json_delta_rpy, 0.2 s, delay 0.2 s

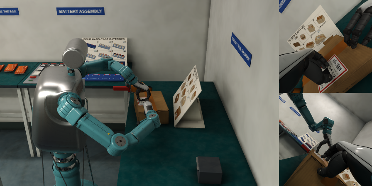R 530 20 112, 4 74 -67, 3 67 74, 36, tips 15 21 124, 21 72 125, 4 72 125. L 536 154 120, 0 0 -100, -100 4 0, 27, tips 12 -25 124, 21 -66 125, 4 -68 125. Base. Camera 228 -1621 1066, 14 88 -45, 99 -16 -1

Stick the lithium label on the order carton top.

{"right": {"grip": 0.35}, "left": {"position": {"x": -0.8, "y": -15.0, "z": -0.1}, "thumb": {"thumb_x": 1.1, "thumb_y": -0.4, "thumb_z": 0.6}, "index": {"index_x": -0.2, "index_y": -0.9, "index_z": 0.8}}}
